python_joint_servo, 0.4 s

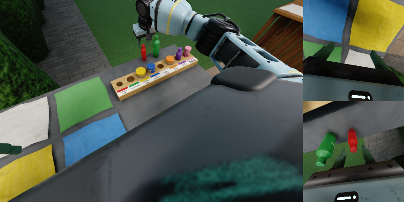R joints 108 31 -73 57 69 -79 27, 720 -307 915, 31 -1 -95, 5 100 0, 48. L joints 118 74 -78 129 98 -99 56, 379 331 984, 0 0 -100, 1 100 0, 110. Torso joints 399. Base. Head -31 61. Camera 173 -34 1285, 42 -25 -87, -52 -85 0
right.servo_j([1.889, 0.544, -1.282, 0.987, 1.203, -1.380, 0.474])
right.gripper.move(0.048)
left.servo_j([2.062, 1.295, -1.366, 2.258, 1.708, -1.734, 0.969])
left.gripper.move(0.110)
torso.move(0.399)
base.move(0.000, 0.000, 0.000)
head.move(-0.546, 1.061)

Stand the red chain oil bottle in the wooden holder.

right.servo_j([1.869, 0.547, -1.291, 0.990, 1.201, -1.354, 0.479])
left.servo_j([2.061, 1.295, -1.368, 2.258, 1.707, -1.733, 0.969])
